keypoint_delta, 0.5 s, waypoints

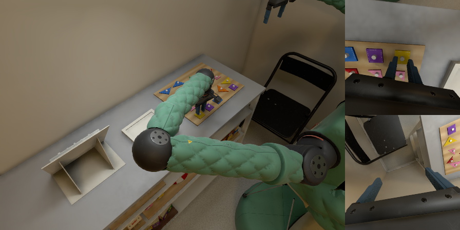R 550 606 1246, 0 100 0, -81 0 -58, 110. L 137 867 795, 0 100 0, -81 0 -58, 25. Camera 912, 0 75 66, 100 1 0

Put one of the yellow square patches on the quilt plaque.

R500500500 L500518501500500501501500501
